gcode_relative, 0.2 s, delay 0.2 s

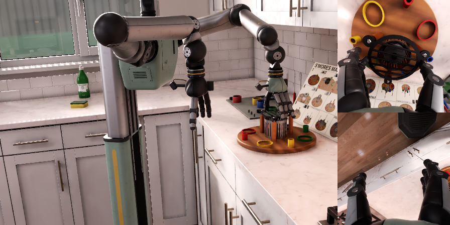R 338 -359 192, 0 0 -100, 0 100 0, 126, tips 0 -75 145, 23 74 147, 0 74 147, -23 74 147. L 578 -6 125, 1 -1 -100, -61 79 -1, 113, tips 0 67 146, 23 -78 145, 0 -64 148, -23 -84 143. Base. Camera 661 -1651 573, -30 92 -26, 95 30 -7

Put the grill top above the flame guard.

T2 G91 G1 X0.6 Y0.2 Z-3.2 A0.0 B0.0 C0.0 S98.4
